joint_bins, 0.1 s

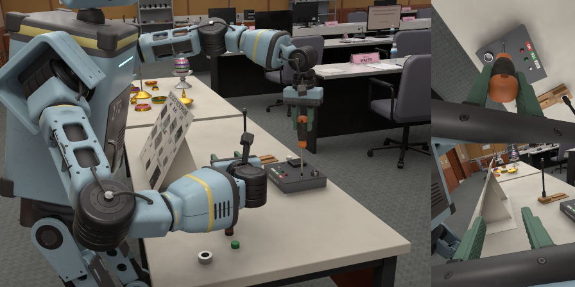R joints 50 51 -52 99 147 -67 -92, 382 -130 220, -24 97 -5, 97 24 0, 50. L joints 115 8 -120 49 -63 76 99, 622 127 217, 2 1 -100, -90 43 -1, 32. Torso joints 493. Base. Camera 387 -1139 608, -3 94 -33, 100 2 -4

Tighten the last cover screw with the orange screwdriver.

128 128 128 128 128 128 128 117 126 129 132 128 124 129 92 2 128 128 128 128
